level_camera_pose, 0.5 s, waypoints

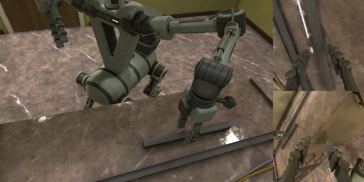R -234 401 572, 36 66 -66, -54 72 43, 38. L 175 529 308, 0 100 0, -25 0 97, 45. Camera 578, 4 75 66, 100 -5 0
R441600393536566434446572543038 L544632327500600500475500597045

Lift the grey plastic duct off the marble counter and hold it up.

L542635326
